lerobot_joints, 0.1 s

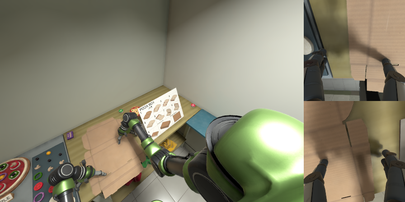R joints -4 22 78 34 -93 102, 603 -137 883, 0 -9 -100, -8 -99 9, 126, tips 0 -75 145, 12 74 147, -12 74 147. L joints -1 0 106 36 -105 96, 458 165 882, 2 9 -100, -8 -99 -9, 126, tips 0 77 145, 12 -74 147, -12 -74 147. Torso joints 686. Base. Head -33 41. Camera 102 -46 1699, 63 -41 -66, -54 -84 0
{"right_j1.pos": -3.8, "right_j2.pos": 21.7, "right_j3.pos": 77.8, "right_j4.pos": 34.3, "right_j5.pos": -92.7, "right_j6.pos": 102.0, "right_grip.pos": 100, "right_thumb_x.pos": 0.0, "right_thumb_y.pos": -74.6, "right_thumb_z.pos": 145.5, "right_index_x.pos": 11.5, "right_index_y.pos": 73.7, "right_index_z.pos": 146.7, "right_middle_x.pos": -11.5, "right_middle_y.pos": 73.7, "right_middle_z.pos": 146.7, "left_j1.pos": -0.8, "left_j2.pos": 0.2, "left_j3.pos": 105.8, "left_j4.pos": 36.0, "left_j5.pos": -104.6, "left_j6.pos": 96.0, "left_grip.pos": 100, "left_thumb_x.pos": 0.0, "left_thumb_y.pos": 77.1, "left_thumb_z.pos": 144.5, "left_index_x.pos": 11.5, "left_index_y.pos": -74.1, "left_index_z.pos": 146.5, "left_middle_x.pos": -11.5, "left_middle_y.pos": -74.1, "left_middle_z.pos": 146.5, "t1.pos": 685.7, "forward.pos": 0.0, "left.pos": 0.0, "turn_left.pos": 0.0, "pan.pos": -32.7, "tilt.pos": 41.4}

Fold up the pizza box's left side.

{"right_j1.pos": -4.5, "right_j2.pos": 20.5, "right_j3.pos": 78.7, "right_j4.pos": 32.8, "right_j5.pos": -92.5, "right_j6.pos": 103.3, "right_grip.pos": 92, "right_thumb_x.pos": 0.0, "right_thumb_y.pos": -66.7, "right_thumb_z.pos": 148.8, "right_index_x.pos": 11.5, "right_index_y.pos": 73.6, "right_index_z.pos": 146.8, "right_middle_x.pos": -11.5, "right_middle_y.pos": 73.6, "right_middle_z.pos": 146.8, "left_j1.pos": -0.8, "left_j2.pos": 0.6, "left_j3.pos": 105.0, "left_j4.pos": 34.2, "left_j5.pos": -105.4, "left_j6.pos": 94.7, "left_grip.pos": 94, "left_thumb_x.pos": 0.0, "left_thumb_y.pos": 64.6, "left_thumb_z.pos": 149.4, "left_index_x.pos": 11.5, "left_index_y.pos": -74.1, "left_index_z.pos": 146.5, "left_middle_x.pos": -11.5, "left_middle_y.pos": -74.1, "left_middle_z.pos": 146.5, "t1.pos": 684.9, "forward.pos": -0.1, "left.pos": 0.1, "turn_left.pos": 0.0, "pan.pos": -32.7, "tilt.pos": 41.4}
